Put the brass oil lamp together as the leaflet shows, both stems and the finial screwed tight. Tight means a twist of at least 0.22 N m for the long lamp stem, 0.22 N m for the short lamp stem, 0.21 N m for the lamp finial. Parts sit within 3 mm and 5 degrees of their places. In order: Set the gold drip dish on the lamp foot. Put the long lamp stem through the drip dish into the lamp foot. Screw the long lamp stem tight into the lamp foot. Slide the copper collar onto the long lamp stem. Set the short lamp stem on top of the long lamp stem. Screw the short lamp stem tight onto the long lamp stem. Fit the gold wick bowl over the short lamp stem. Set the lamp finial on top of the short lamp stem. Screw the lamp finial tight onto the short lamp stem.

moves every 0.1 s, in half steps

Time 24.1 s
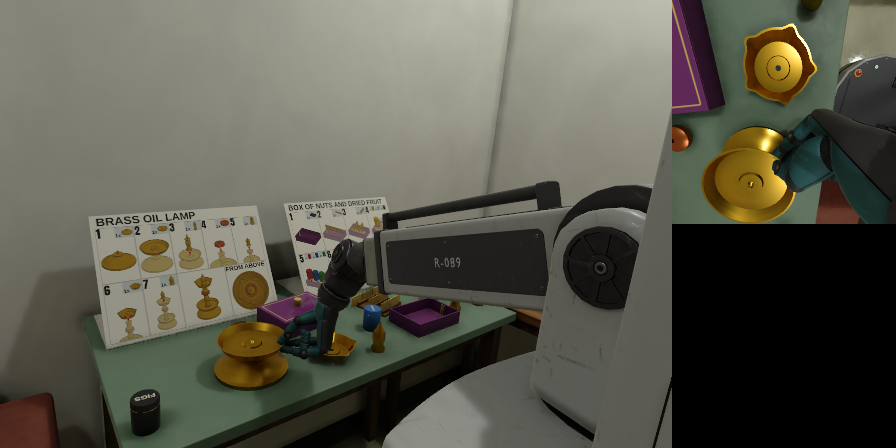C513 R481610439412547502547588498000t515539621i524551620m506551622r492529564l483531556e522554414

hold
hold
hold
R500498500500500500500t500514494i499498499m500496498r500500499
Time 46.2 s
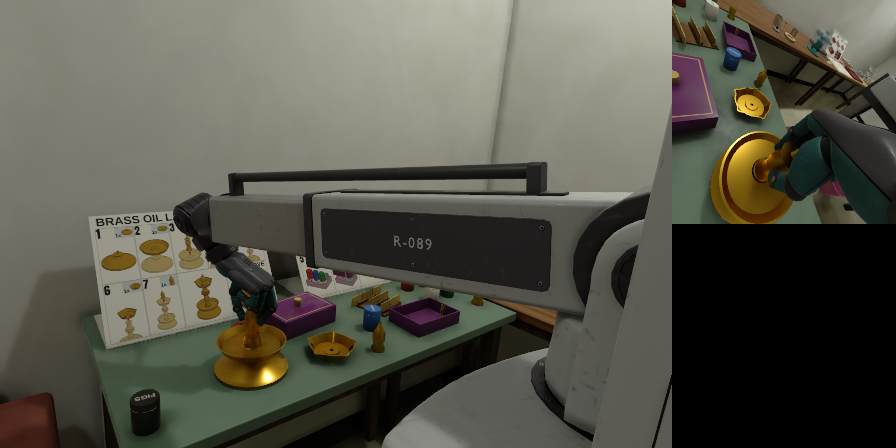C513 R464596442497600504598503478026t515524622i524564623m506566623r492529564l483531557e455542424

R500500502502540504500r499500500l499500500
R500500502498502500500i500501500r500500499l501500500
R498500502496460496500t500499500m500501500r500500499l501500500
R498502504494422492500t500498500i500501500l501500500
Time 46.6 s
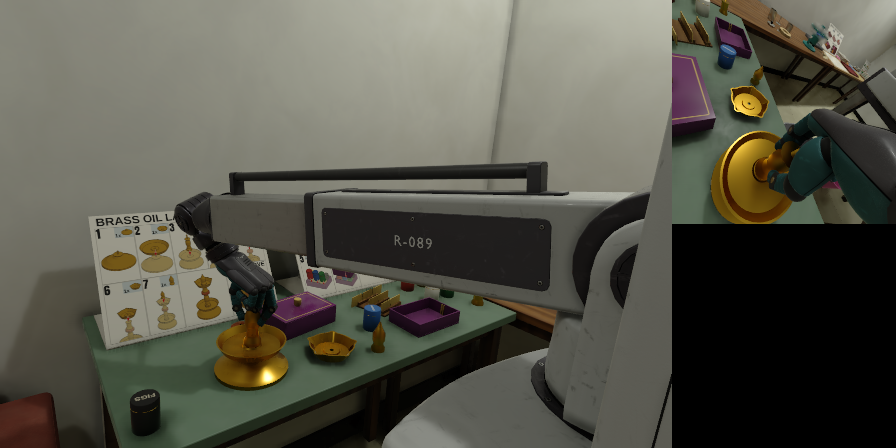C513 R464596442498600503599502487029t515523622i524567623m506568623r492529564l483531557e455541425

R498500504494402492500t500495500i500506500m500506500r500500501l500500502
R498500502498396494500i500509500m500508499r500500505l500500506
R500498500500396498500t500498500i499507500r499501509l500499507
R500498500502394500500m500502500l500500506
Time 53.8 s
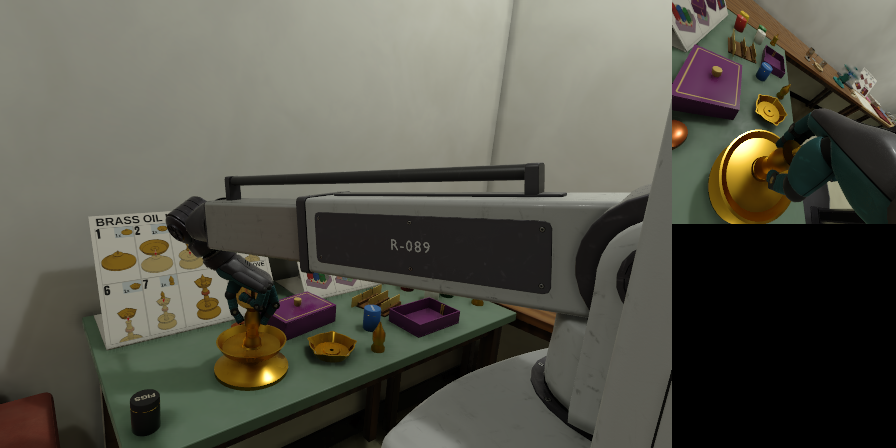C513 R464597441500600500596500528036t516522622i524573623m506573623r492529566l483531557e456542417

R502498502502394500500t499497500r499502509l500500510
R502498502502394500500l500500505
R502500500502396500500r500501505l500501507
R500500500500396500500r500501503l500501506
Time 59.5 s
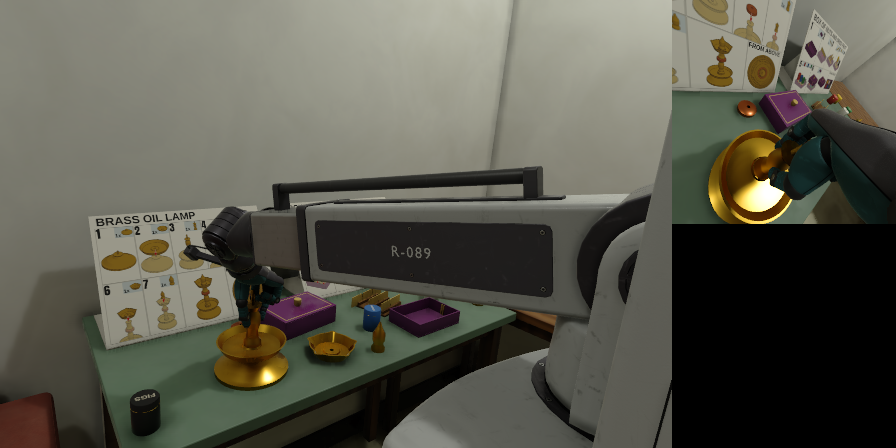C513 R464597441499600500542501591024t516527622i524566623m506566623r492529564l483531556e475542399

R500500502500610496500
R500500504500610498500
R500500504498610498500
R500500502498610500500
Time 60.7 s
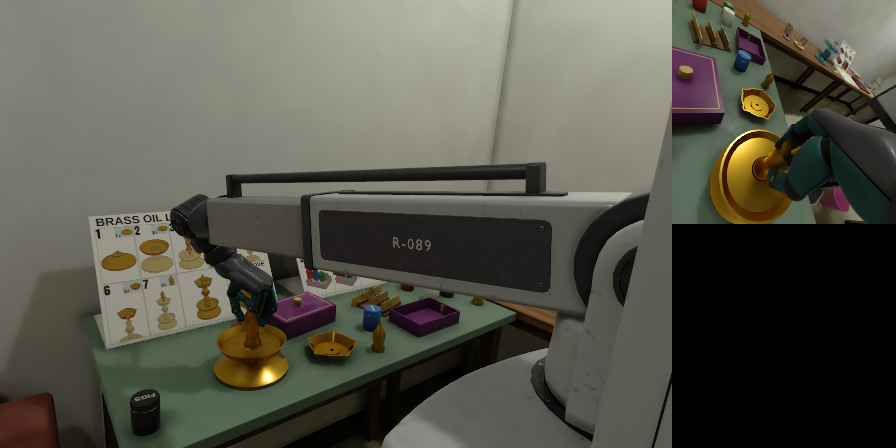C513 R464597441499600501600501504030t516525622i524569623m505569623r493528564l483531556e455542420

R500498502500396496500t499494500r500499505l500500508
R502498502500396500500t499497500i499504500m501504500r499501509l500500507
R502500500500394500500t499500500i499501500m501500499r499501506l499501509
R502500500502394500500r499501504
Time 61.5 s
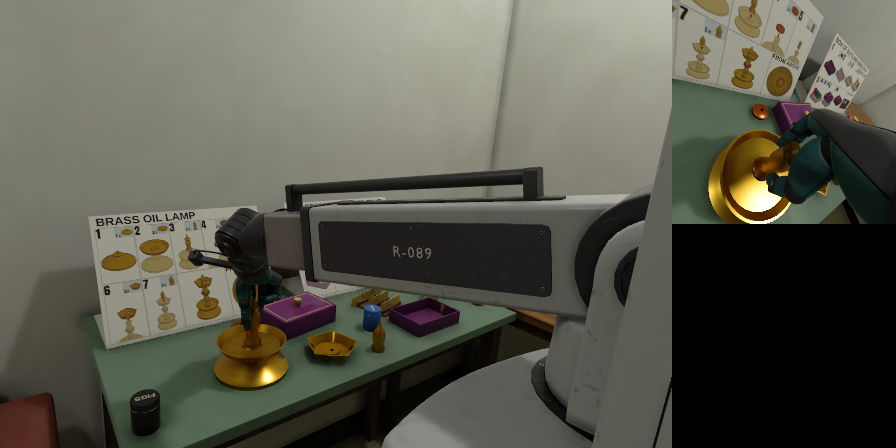C513 R463597441501600499500501600039t515521622i524574623m506574623r492530577l482531569e485542398

R502500500500396502500l500501502
R504498502500400502500
R504498504500402502500
R502500504500402502500
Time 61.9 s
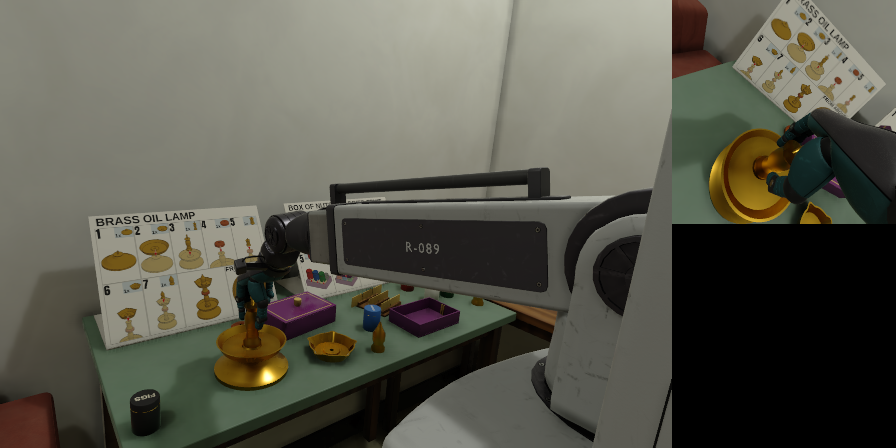C513 R464597441502600499432502573039t515521622i524574623m506574623r491531578l481532570e500541405

R502500504500398504500
R500498504498396504500
R500498504498394502500
R500500504498394502500
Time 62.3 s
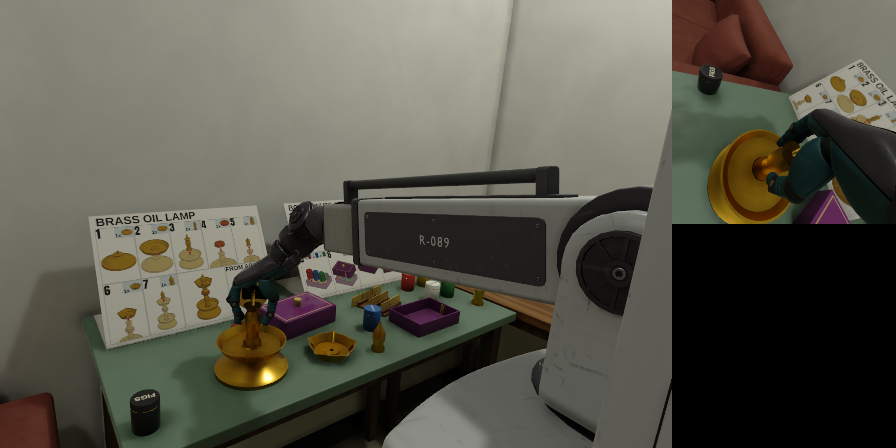C513 R464597441501600500400501507039t515521622i524574623m506574623r491531578l481532570e504542422

R500500502498394502500
R502498502496394500500
R502498504496394498500
R500500504498394498500
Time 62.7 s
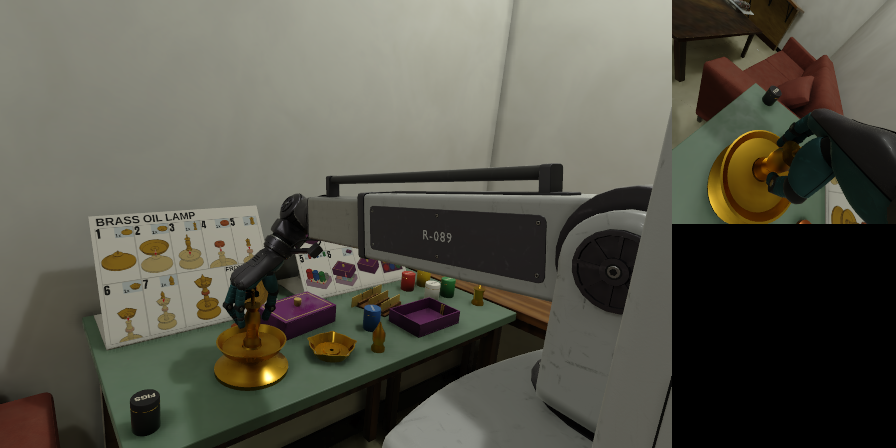C513 R464597441500600500424500436039t515521622i524574623m506574623r491531578l481532570e495542441

R500500502498396500500
R500498502500396500500
R502498502504396500500t500501500i500496500
R502498502506410502500t500504500i500493500m500496500
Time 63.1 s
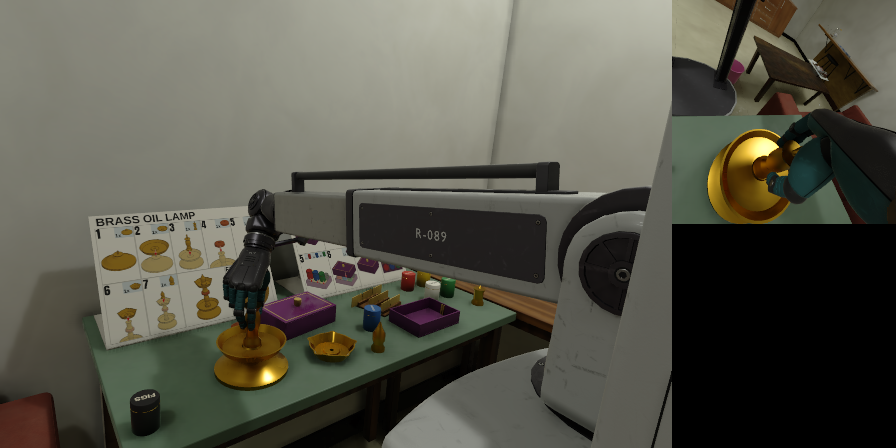C513 R464597441499600502489502401038t515521622i524574623m506574623r491531578l481532570e478542448

R502498500506430502500t500508500i500490499m500493500
R500500500506458500500t500510500m500490500
R500500502502484500500t500511500i500498500m500489500
Rt500502499i499497500m500501500
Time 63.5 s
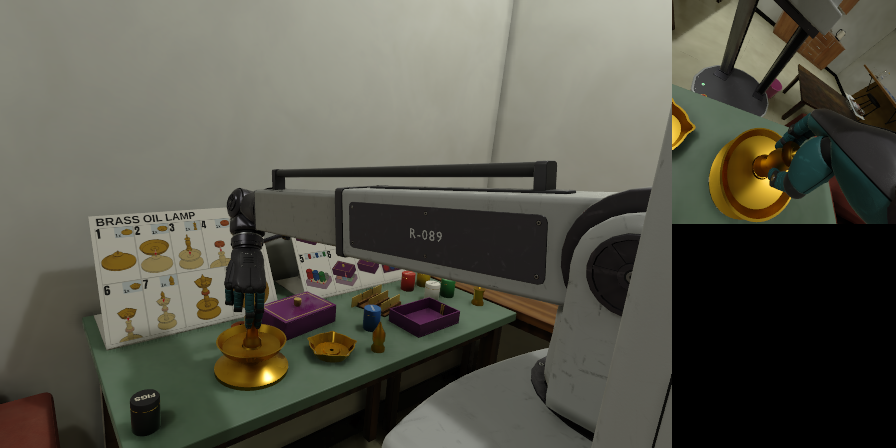C513 R464597441496600505523505403026t516527623i524567623m506567623r491531578l481532570e471541446

Rt500506497i499494499m500500498r500500497l501500498
Rt500509496i499491498m500497497r501499496l502499496
Rt500507497i499493498m500497498r501499496
Rt500509498i499492499m500495499r500499496l502500496
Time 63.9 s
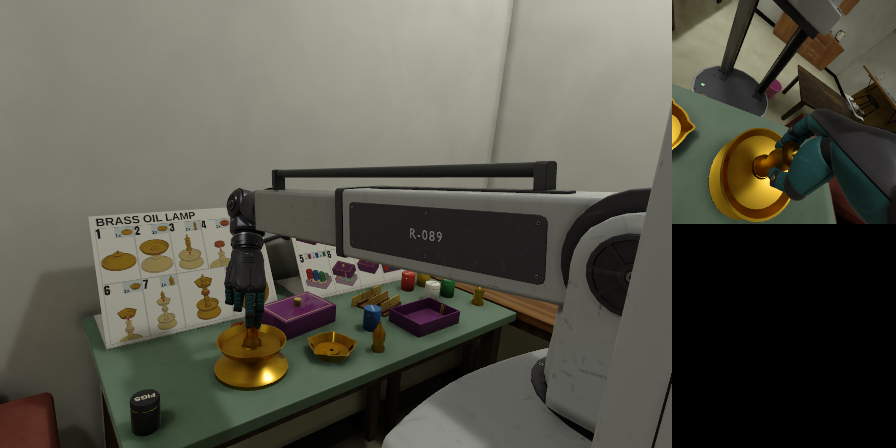C513 R464597441496600504523505403025t516527621i524567623m507568622r492530575l483531566e471541446

Rr500499496l502500496
Rt500510498i499491499r500499496l501499496
Rr500499496l501499496
R500500502500502500500t500512496i498491498m499495498r500499496l500499496
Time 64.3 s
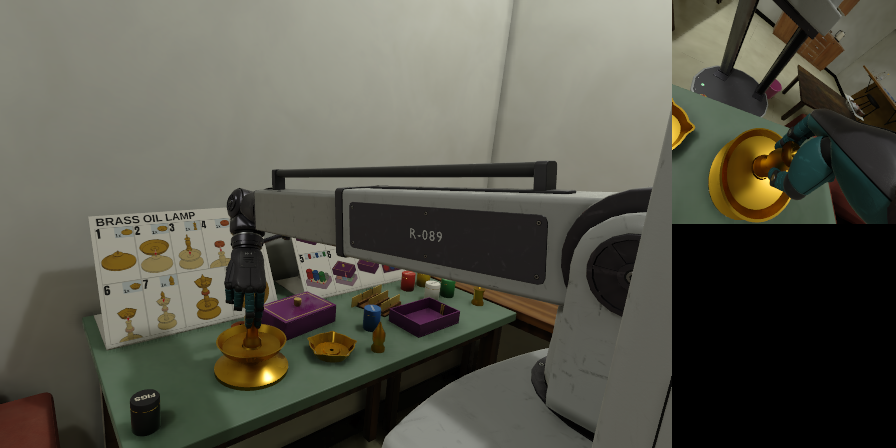C513 R464597441496600504522505403025t516527622i524566623m507567622r492529571l484530561e471541446

R500500502496524498500t500514496i498491498r500499496
R500500502492552496500r500499496l500500498
R500500502492578496500r500500496l500501498
R500500502494598498500
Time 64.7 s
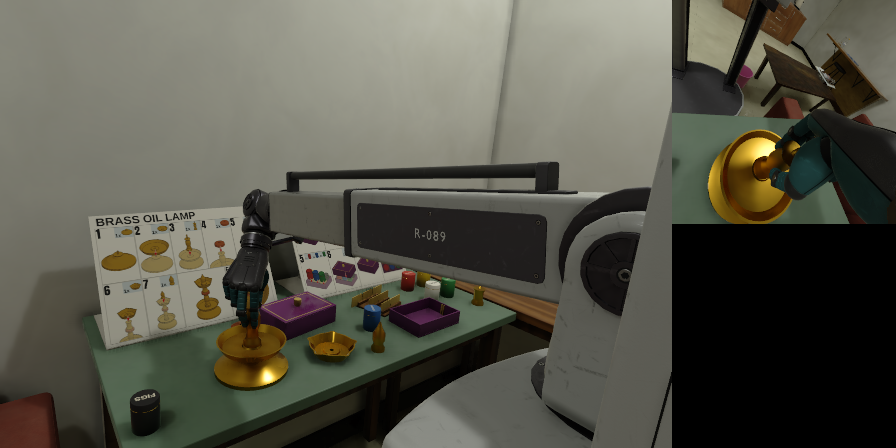C513 R464597441501600501479501402024t514527622i524566623m506567622r492528566l483531557e477542449

R500500502496606500500
R500500502498608500500t503513496i499490498r500500497
R500500502500608502500
R500500500500608502500
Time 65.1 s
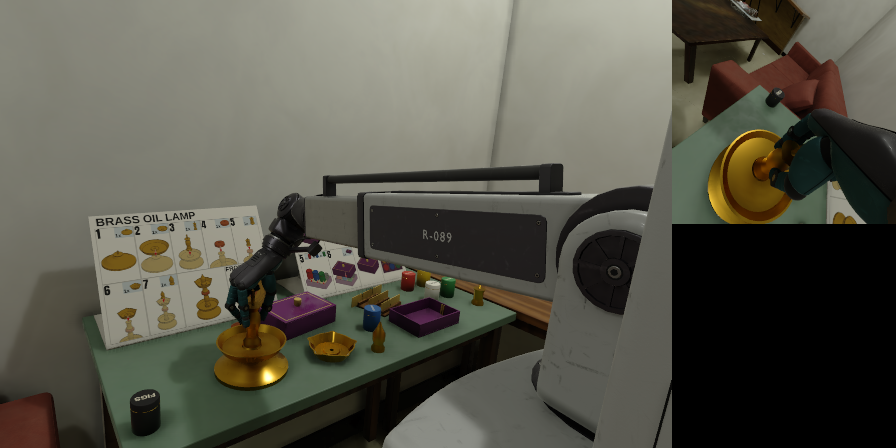C513 R464597441501600499415500447024t515527622i525566623m506567622r492528565l483531557e495542441

R500500500500608502500
R500500500500610502500
R500502500502610500500
R500502500502608500500
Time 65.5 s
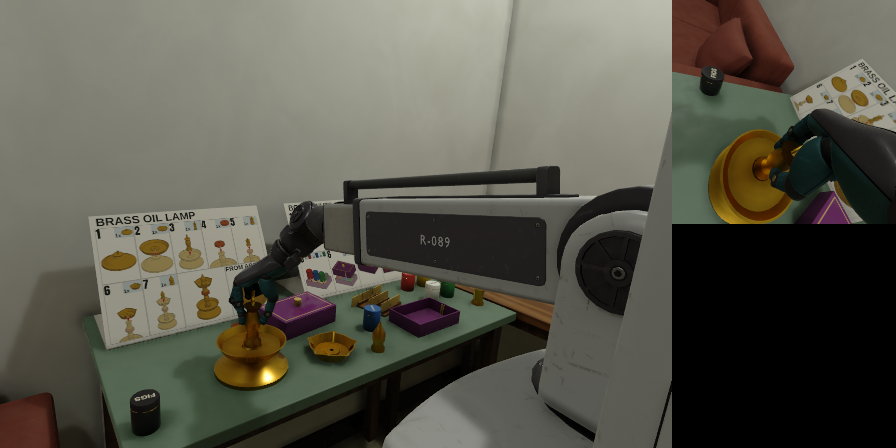C513 R464597441501600498403501525024t514527622i525565623m506567622r492528564l483531557e504542421

R500500500502604500500
R500500502502598500500
R500502502502594500500
R500500502502594498500
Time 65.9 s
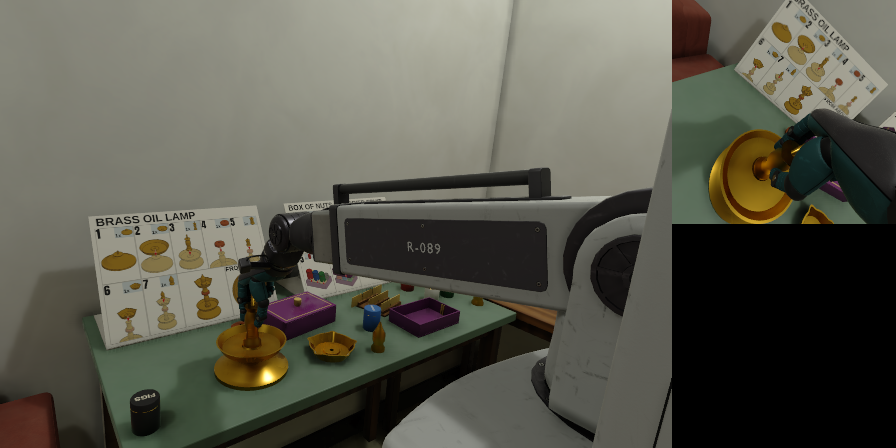C513 R464597441499600498437501578024t514527621i525566623m506567622r492528564l483531557e500541405

R500500502502596498500
R500502502504602498500
R500500502502608496500t505513496i497490498m501495499
R500500502502610496500
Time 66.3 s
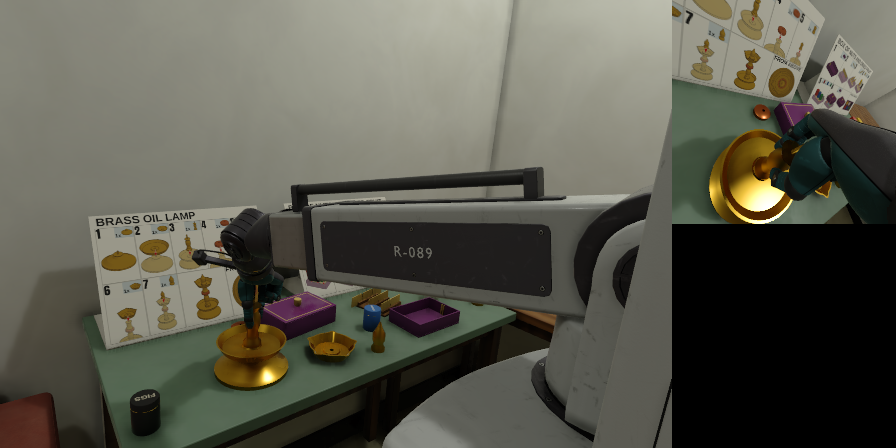C513 R464597441499600499517501599024t514527621i524566623m506567622r492528564l483531557e484542398

R500500504502610496500
R500500504500610496500
R500500502498610496500
R500500502498610496500
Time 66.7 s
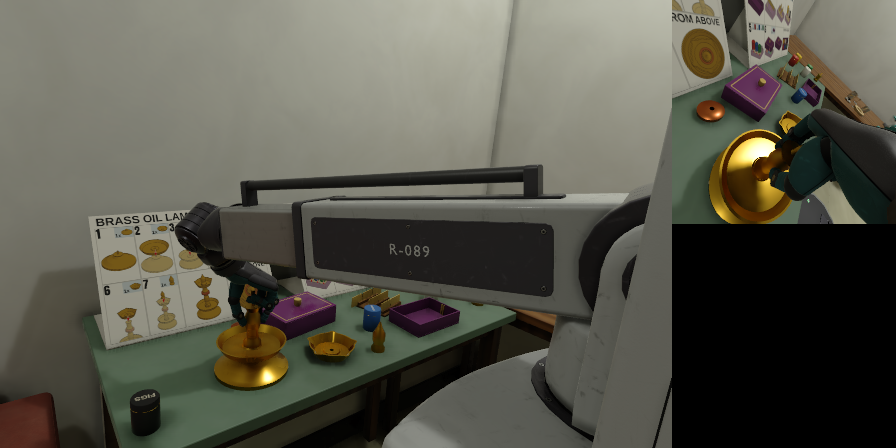C513 R464597441499600500583501556024t515527621i524566623m507567622r492528564l483531557e465542406

R500500502500610498500
R500500502500608500500
R502498502500602504500
R502498500502584506500
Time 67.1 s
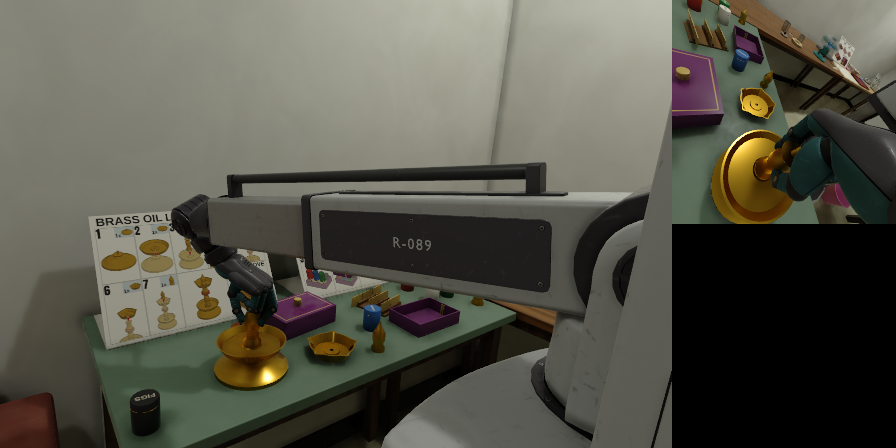C513 R464597442497600503599503484025t512527621i524566623m507568623r492528564l483531557e455542423

R502498500502560506500t508513496
R500500500500532502500
R500500500
hold
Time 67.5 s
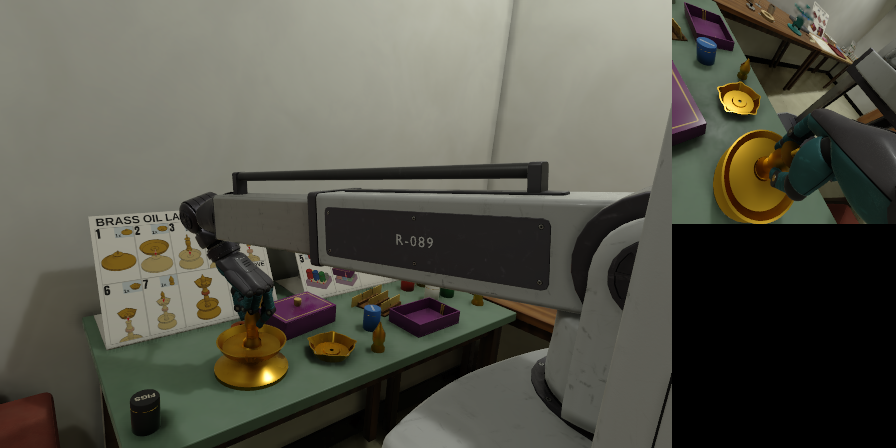C513 R464597442497600505593505464024t515527621i524565623m507568623r492528564l483531557e456542429

hold
Rt504509498i499494499m499495499
Rt501502500i500499500m500499500r500500499
Rt500499500i500501500m500501500r500500501
Rr499500500
Rt500499500i499501500m500501500r500500499
Rm500501500r500500499
Rt500496500i499503500m500504500
Rt500494500i500511500m500505500r500500503l500500505
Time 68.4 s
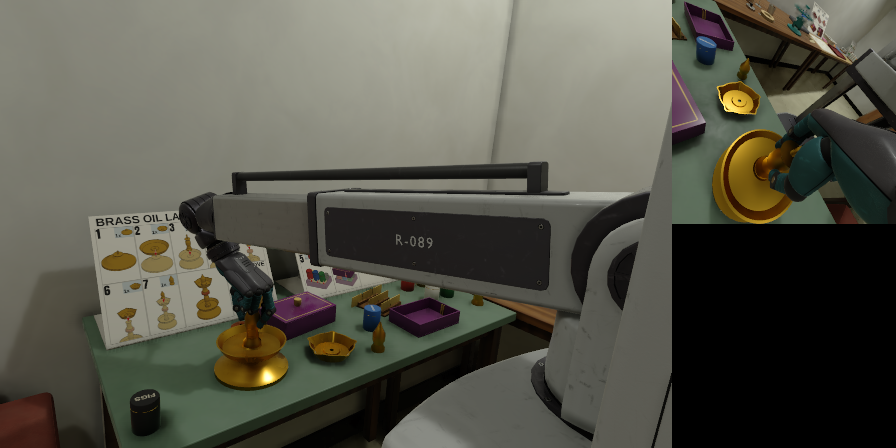C513 R464597441497600505593505464030t514525622i524568624m507571623r492528565l483531557e456542429

Ri500513499
Rt501498500i500507499r499502508l499501509
Ri500498499l500500505
Rr499501505
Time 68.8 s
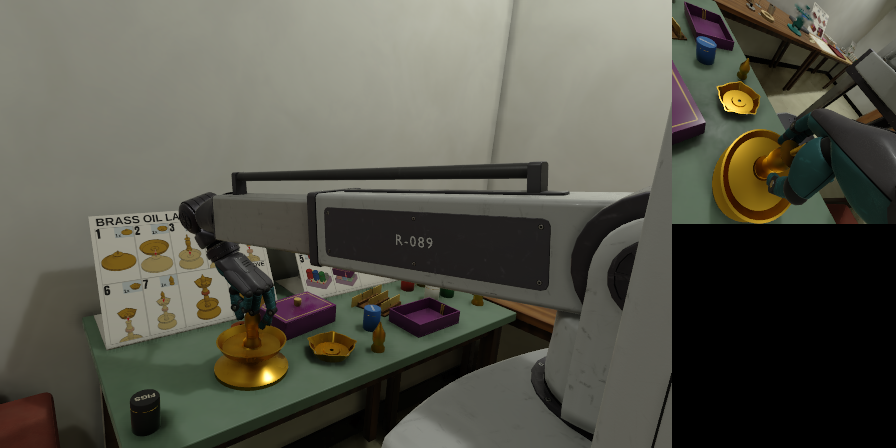C513 R464597441497600505593505464041t515520622i524578623m507575623r492530573l482531564e456542428

R502498502500492500500r500501503l500500505
R500500502498472496500r500501503
R500500502496448494500r500501503
R500500502494420492500l500501502
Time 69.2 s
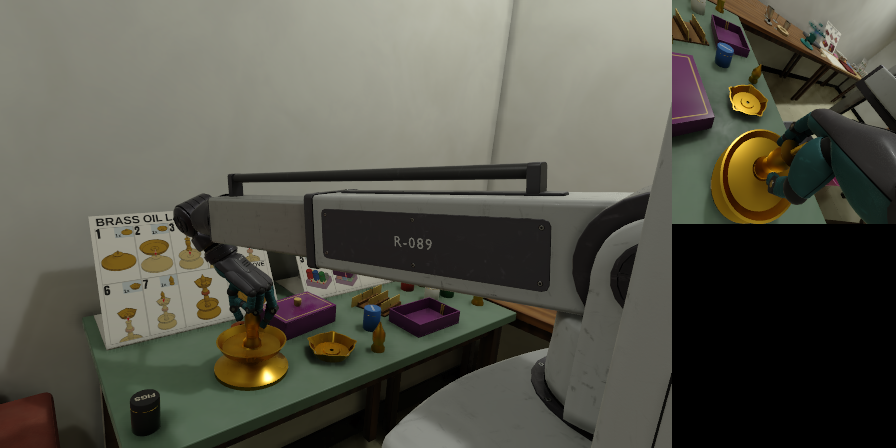C513 R464597441498600503599502483040t515520622i524575623m507575623r491531577l482531569e455542425

R500500502496402494500l500501502
R500500502498396496500
R502498502500394498500
R502498502502392500500
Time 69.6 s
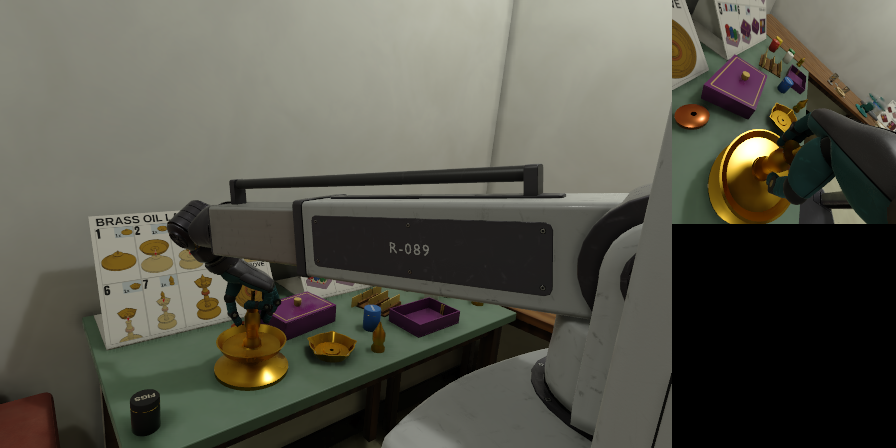C513 R464597442501600499584500555040t515520622i524575623m507575623r491531578l482532570e461542409

R502500500502392502500
R502500500502394502500
R502498502502402502500t500502500i500498500m499497500
R502498502502428502500t500505500i500494500m499493500
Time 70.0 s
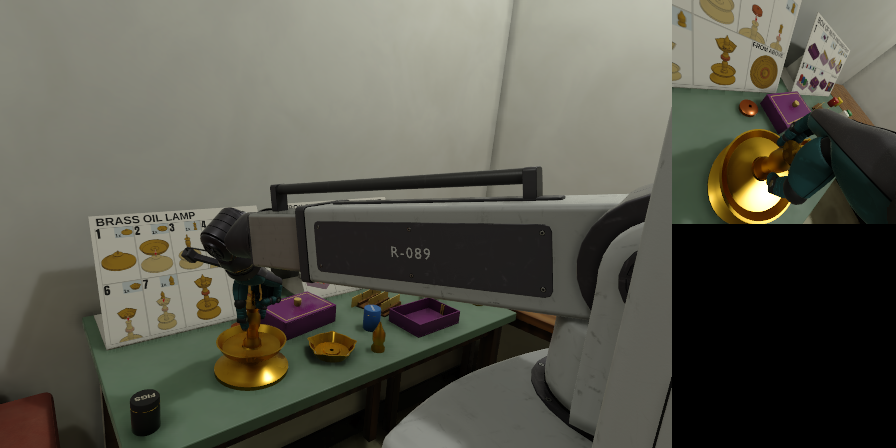C513 R464597441501600499522500597039t515520622i524575623m507574623r491531578l482532570e479542398

R502498502502456502500t500508500i500491500m500490500
R502500502500478502500t500510501i500490500m500489500
Ri500492500m500494500
R502500502500500502500t500501499i499498499m500497498
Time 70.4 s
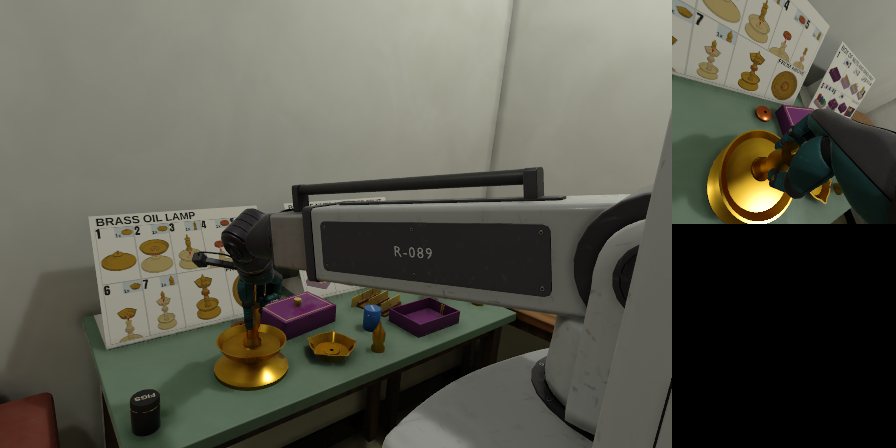C513 R464597441501600500501500600026t515526623i525567623m506567624r491531578l482532570e485541398

Rt501511495i498494498m500492496r500500497l501500499
Rt502520492i498490497m499488495r500499496l502499496
R500500500500504500500t502525491i498488497m499486495r500499496
R500500502500510500500t502523491r500499496l502499496
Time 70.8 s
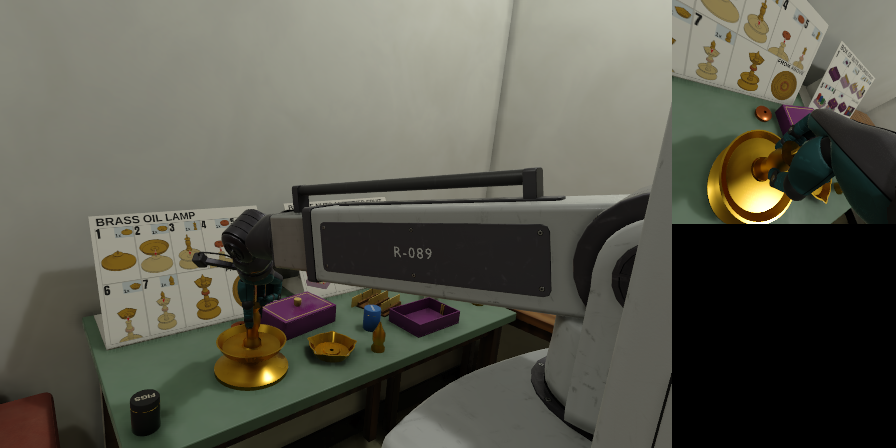C513 R464597441500600500503500600024t515527622i524566623m506566623r492530575l483531567e485542397

R502500502500518500500t502523491i498487497r500499496l502500496
R502500502500522500500t502523492i499488497r500499496l501500496
R502500502498522500500t503522492i499489497r500499496l501499496
R502500502498522500500t504523492i498488497m500485494r500499496l500499496
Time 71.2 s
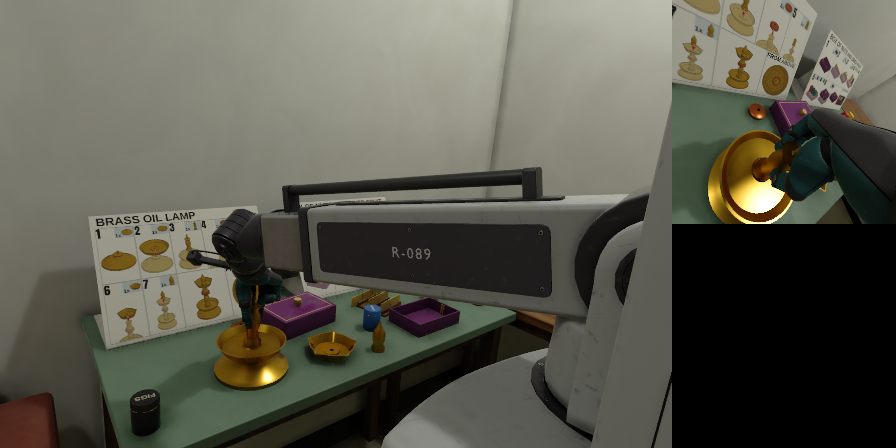C513 R463597442500600500517500599024t513527622i524565623m506567624r492529571l484530562e481542398

R502500502500524500500t505524491i498489497r500499496
R502500500500524500500r500499496l500501498
R502500500500522500500t508524492r500500496
R502500500498522500500
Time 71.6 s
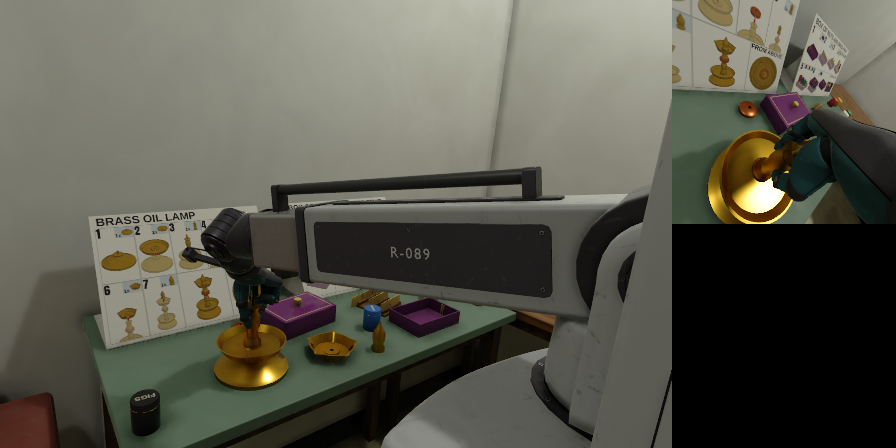C513 R464597442500600501533499595023t511527621i525564623m507567624r492528567l483530558e477542398

R502500502498522500500t510523492m498484494r500500497l501501499
R502500502500522500500
R502500502500520500500
Rt511523491r500501497
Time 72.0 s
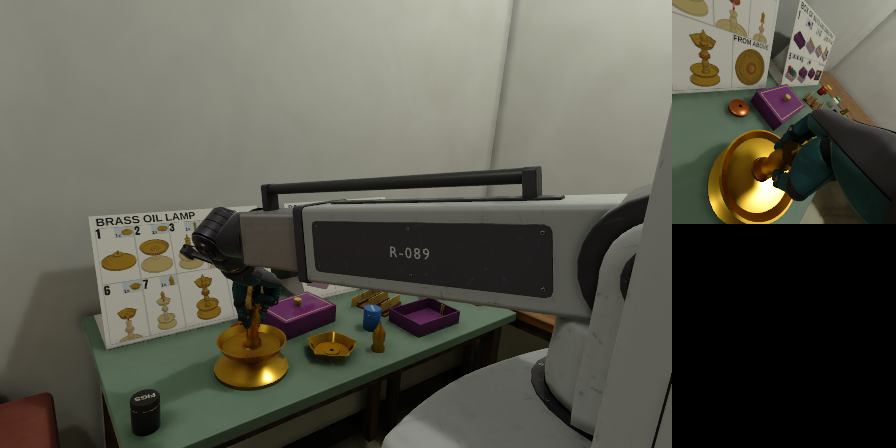C513 R464597442500600501546500589023t511528621i525564623m506566623r492528565l484531557e473542400

R502500502498506500500
Rt512523491i497489497
R502500502500502500500
Rt509516495i498493498m500490496r500500499
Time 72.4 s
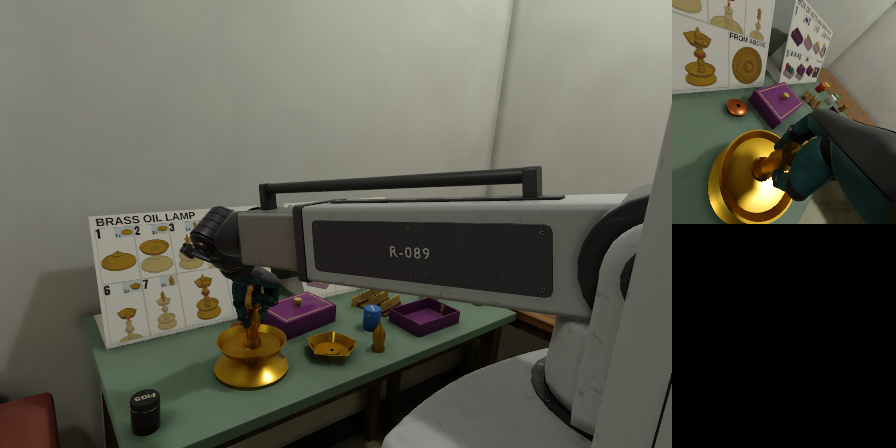C513 R464597442500600500548500588022t511528621i525564623m506566623r492529564l484531556e473542400

Rt502504499i499498499m500498499r500500499
Rt500499500i500501500m500501500r499500500l500500501
Rr499500500l500500501
Ri500501500m500501500r500500499l501500500
Rt500499500m500501500r500500499l501500500
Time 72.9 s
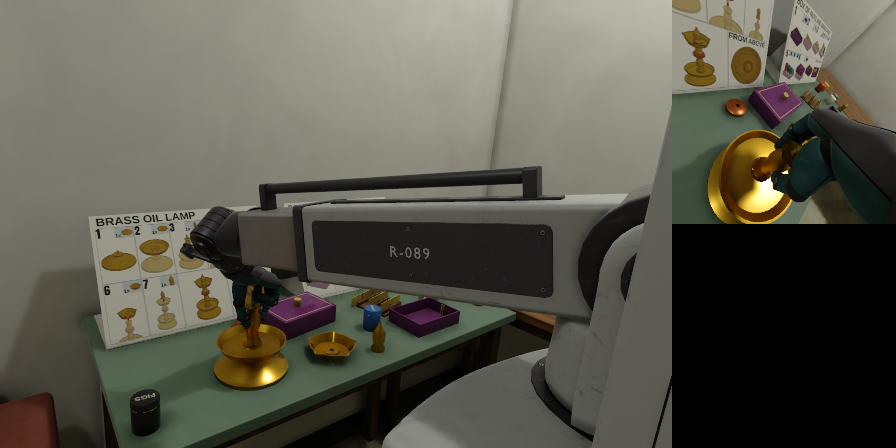C513 R464597442500600500548500588027t510525621i525567623m506568624r492529565l483531556e473542400

Rt500497500i500503500m500504500
Rt502493500i499508500m500507499r500500503l499500504
Rt503495500i499508500r499501506l499500508
Rt503498500i499505500l499500510
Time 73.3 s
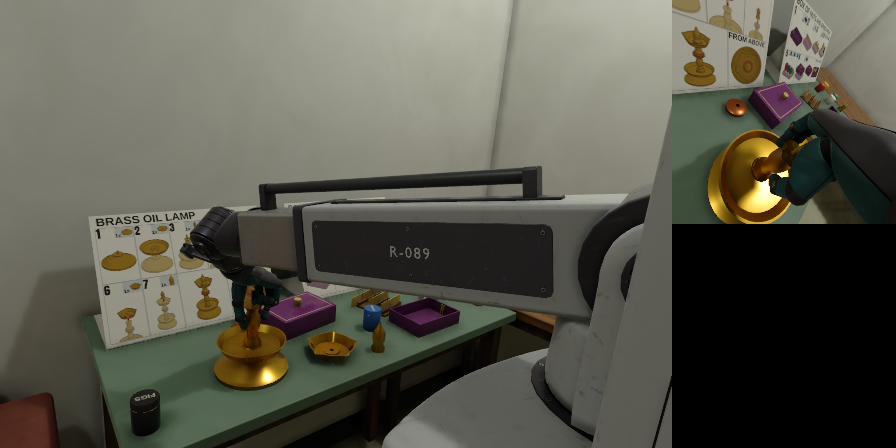C513 R464597442500600500548500588040t513520622i525574623m506575623r492529569l482531561e472542400

Rt503500500i499501500m500501500l500500505
Rr500501503l500500506
R500500502500494500500r500501503
R500500502500472500500m500499500r500501503
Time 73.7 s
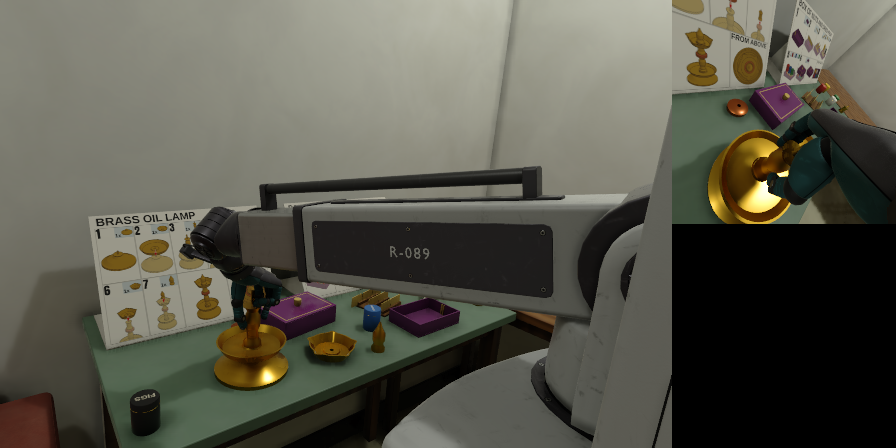C513 R463597442500600500545500590040t515520621i524574623m506575623r492531574l482531567e473542400

R502500502500456500500r500501503l501501502
R502498500500454500500l501501502
R502498500500458500500t500502500i500499500m500498500r500500502l500501503
R502500502500462500500t500505500i500496500m500495500l500501502
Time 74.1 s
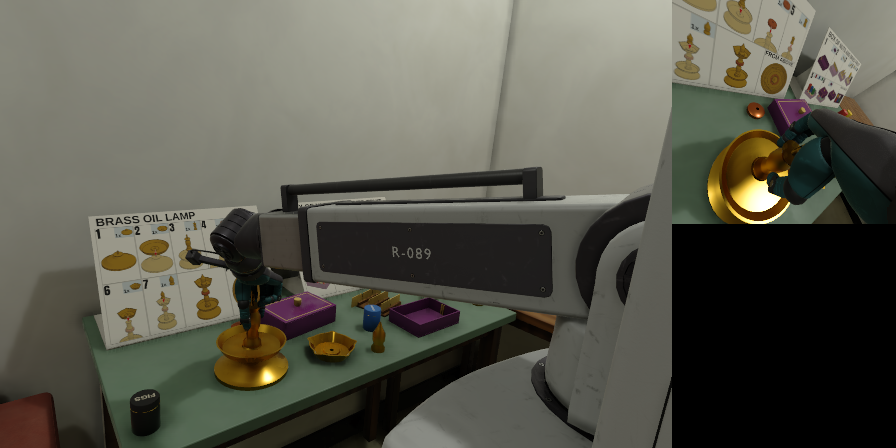C513 R464597441501600500513500599038t515521621i524574623m506573623r492531578l482532570e481542398

R502500502500468502500t500508500i500492500m500491500
R500500502500482502500t500510500i500490500m500490500
Rt500510501i500490500
Rt500504499i500499500m500497499
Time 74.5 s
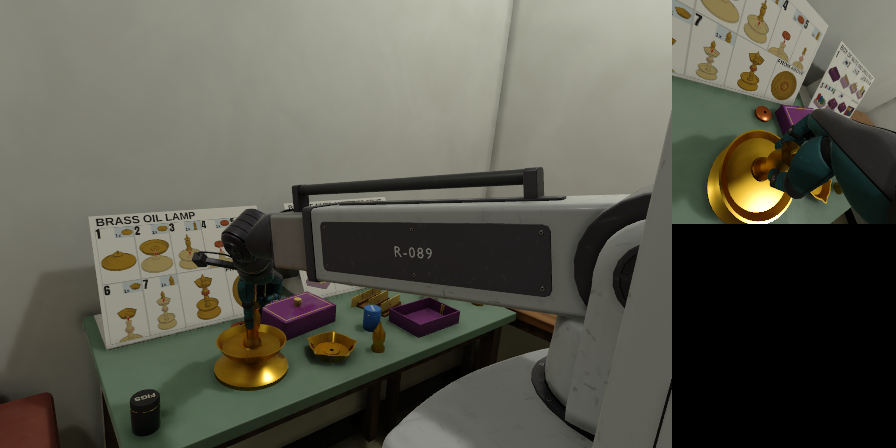C513 R464597441500600500502500600026t515526623i524567623m506567624r492531578l482532570e485542397

Rt502513495i499497498m500493496r500499496l501500497
Rt503522490i498492497m499489494l502499496
R502502502500502500500t503523491i498490497m499488495r500499496
R502500502500510500500t503524491i498489497m499486495r500499496l502499496
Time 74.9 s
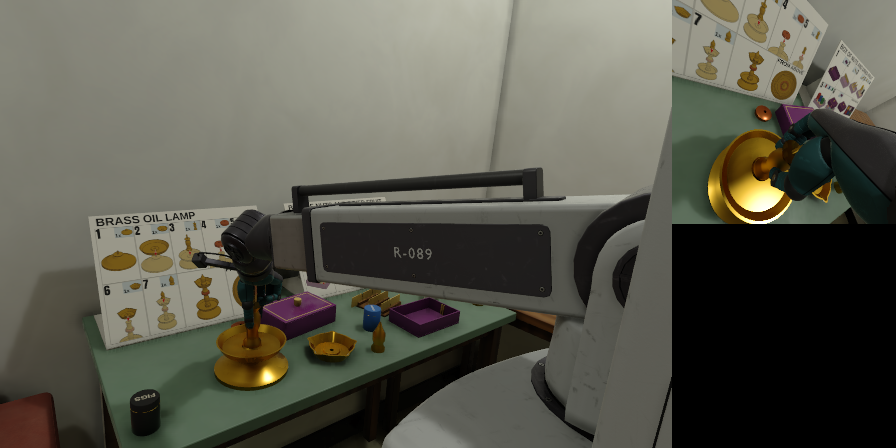C513 R464597441500600500503500600024t515528621i524567622m506567622r492530574l483531566e485542397

R502500504500518500500t503523492r500499496l501499496
R502500504500522500500m500486495r500499496l501499496
R502500502498524500500r500499496l501499496
R502500502498524500500t506523491r500499496l501500497
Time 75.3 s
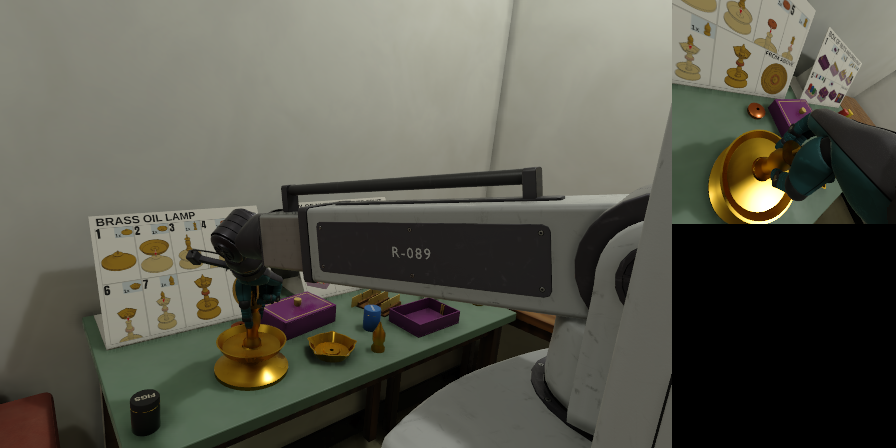C513 R463597441500600500519500598024t512527621i524566622m506567623r492529570l484530561e481542398

R502500502500522500500r500499496l501500497
R502500502500522500500r500499496
R502500502500524500500
R502500502500524500500t508524491r500500497l500501499
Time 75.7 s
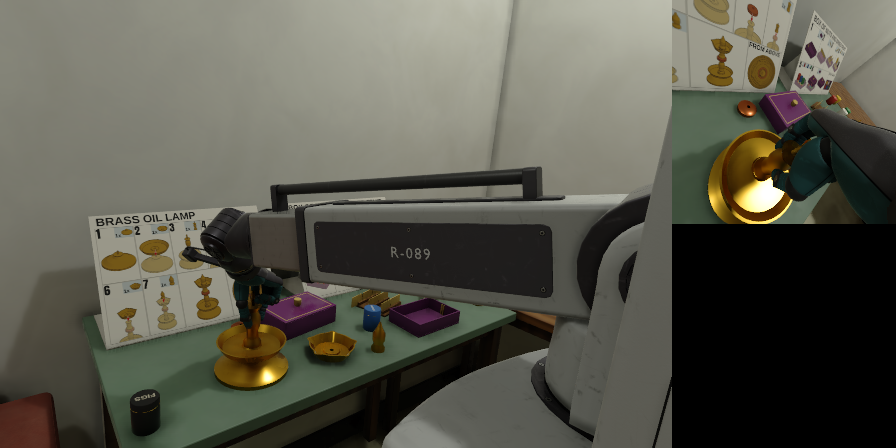C513 R464597441500600500535500594023t511528621i524566622m506567623r492528567l484530558e477542398

R502500502500522500500
R500500502498522500500
R500500502498520500500t510523492i498490498r499501498l500501500
R502500502500512500500
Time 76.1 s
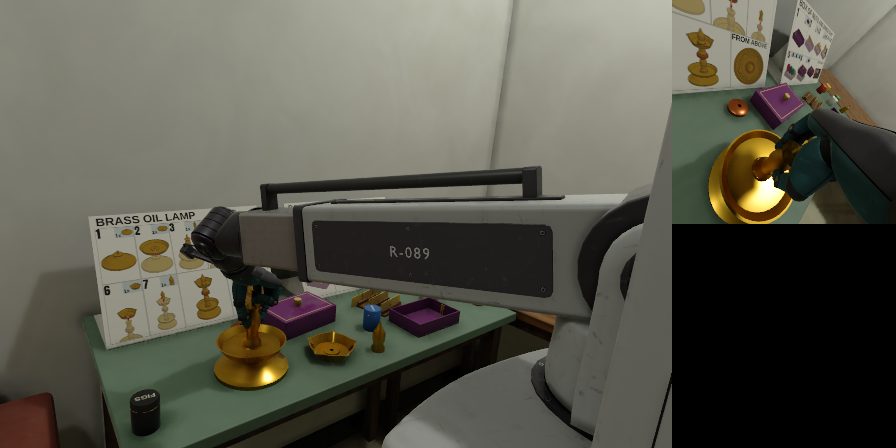C513 R464597441500600500547500588023t510528621i524565622m506567623r492529565l483531557e473542400

R502500502t512523491r499501498
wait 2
Rt509516496i498494499m499490497r500500499
Rt502504499i499498499m500498499r500500499
Rt500499500i500501500m500501500r500500501
Rr499500500
Rt500499500i500501500m500501500r500500499
Rr500500499
Rt500497500i500503500m500504500
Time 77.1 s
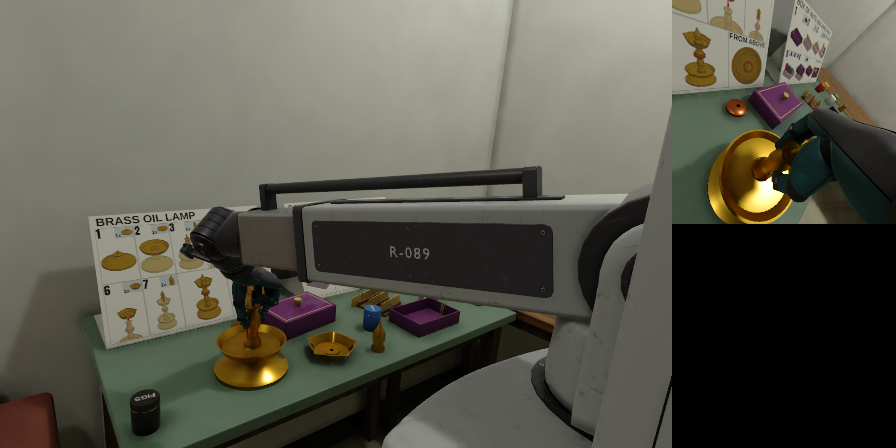C513 R464597441500600500548500588027t510526621i525568623m506569623r492529565l483531557e473542400

Rt502492500i500509500m500507500r500500503l500499504
Rt503491500i499511500m500509499l500500504
Rt504494500i499507500r499501509l500501507
Rm500503500l500500505
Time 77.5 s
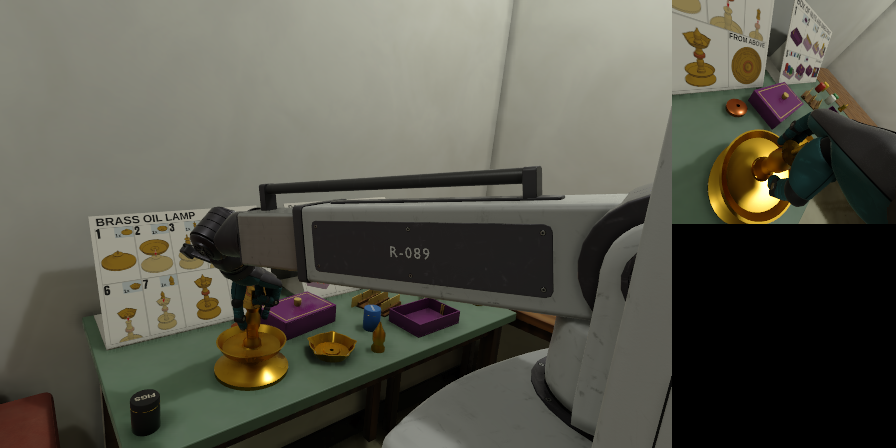C513 R464597441500600500548500588045t513518621i524578623m506577622r492529570l482531561e473542400

Rr500502506l500501508
Rr500501503
Rr500501503l500501505
hold
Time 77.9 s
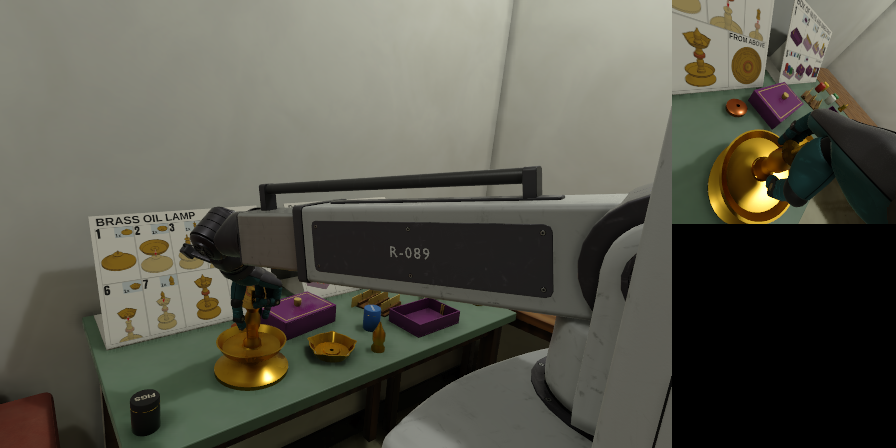C513 R464597441500600500548500588046t515517621i524578623m506578623r491531577l482532569e473542400

hold
R500480502l500501502
R502458502
R502430502
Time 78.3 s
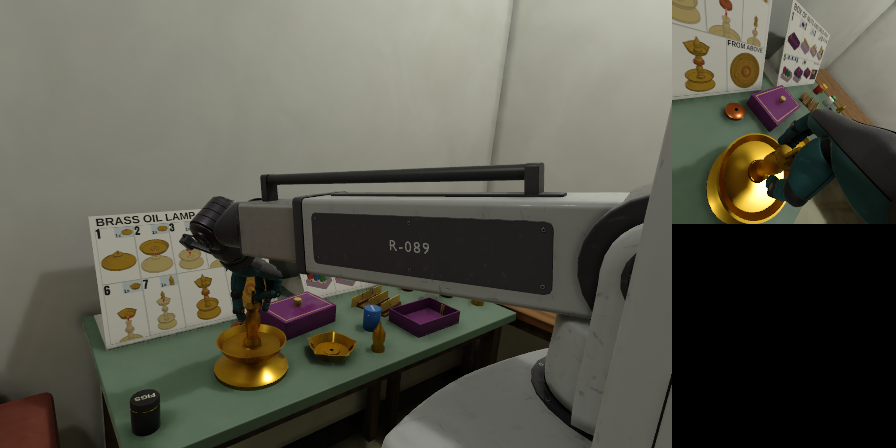C513 R464591441500600500548500588046t515517621i524578623m506578623r491531578l482532570e473539400

R500410504500498500500
R496414514500488498500
R493430526500476498500t500498501i500502501m500502500
R491458536498468500500t500494501i500506501m500506500
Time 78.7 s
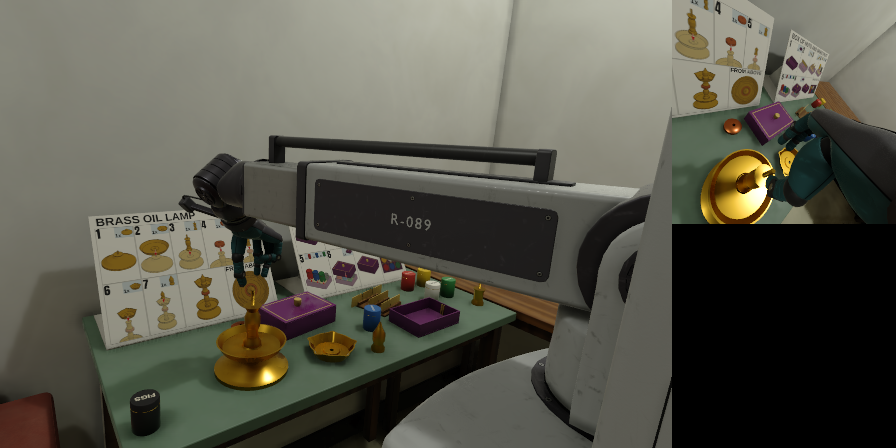C513 R462574445501600500537500593049t514516622i524580623m506579623r491531578l482532570e474524401

R489482538500462500500t501492500i500508500m500508500
R487500540500460500500
R487510540500462502500
R489518540500462502500t500499500
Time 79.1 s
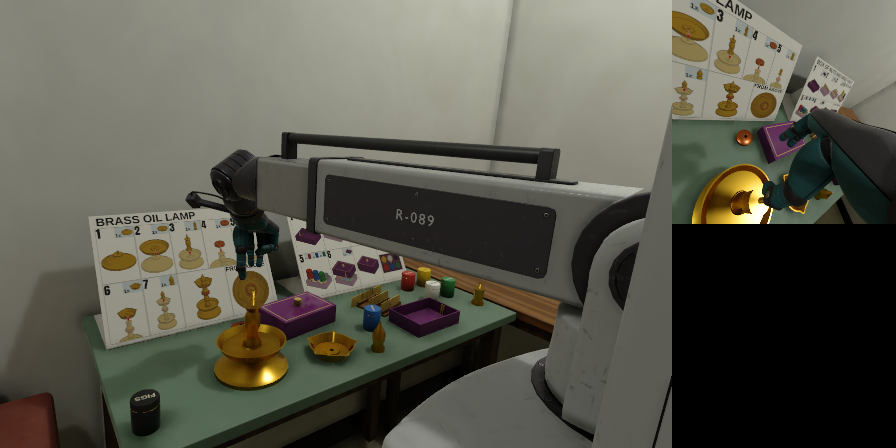C513 R459575453500600499510501600062t515509622i524587623m506586623r491531578l482532570e478523407

R489522540500460502500
R487526540502460502500
R487532540502462502500
R489538538500462500500
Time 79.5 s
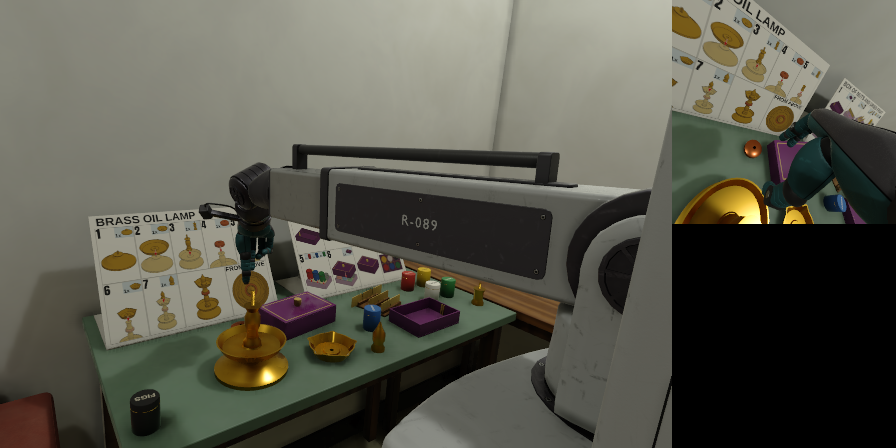C513 R456581461500600500481500598062t515509622i524587623m506586623r491531578l482532570e482527415

R489540538500462500500
R489546538500462502500
R487552538500460502500
R487556540500460502500
